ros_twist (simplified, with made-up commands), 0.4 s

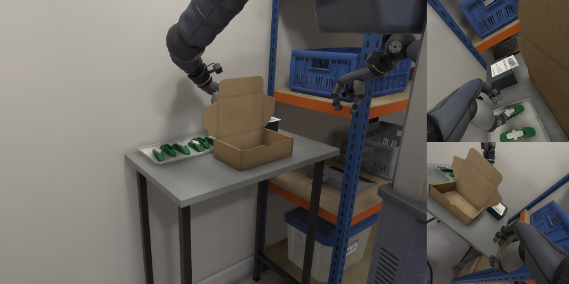R 302 -165 169, 9 2 -100, 94 33 9, 28, tips 15 25 124, 24 68 125, 6 68 125, -10 40 66, -21 39 59. L 594 118 99, -15 -6 -99, -40 92 0, 28, tips 15 -26 124, 24 -69 125, 6 -69 125, -10 -40 67, -21 -39 60. Base. Camera -463 558 395, 88 -34 -33, -36 -93 0

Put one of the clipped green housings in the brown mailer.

right_twist: {linear: {x: 0.000, y: 0.001, z: -0.015}, angular: {x: 0.00, y: 0.00, z: 0.00}}
right_gripper: {position: 0.028}
right_thumb: {thumb_x: 0.000, thumb_y: 0.000, thumb_z: 0.000}
right_index: {index_x: 0.000, index_y: 0.000, index_z: 0.000}
right_middle: {middle_x: 0.000, middle_y: 0.000, middle_z: 0.000}
right_ring: {ring_x: 0.000, ring_y: 0.000, ring_z: 0.000}
right_little: {little_x: 0.000, little_y: 0.000, little_z: 0.000}
left_twist: {linear: {x: 0.000, y: 0.000, z: -0.015}, angular: {x: 0.00, y: 0.00, z: 0.00}}
left_gripper: {position: 0.028}
left_thumb: {thumb_x: 0.000, thumb_y: 0.000, thumb_z: 0.000}
left_index: {index_x: 0.000, index_y: 0.000, index_z: 0.000}
left_middle: {middle_x: 0.000, middle_y: 0.000, middle_z: 0.000}
left_ring: {ring_x: 0.000, ring_y: 0.000, ring_z: 0.000}
left_little: {little_x: 0.000, little_y: 0.000, little_z: 0.000}
cmd_vel: {linear: {x: 0.000, y: 0.000}, angular: {z: 0.000}}
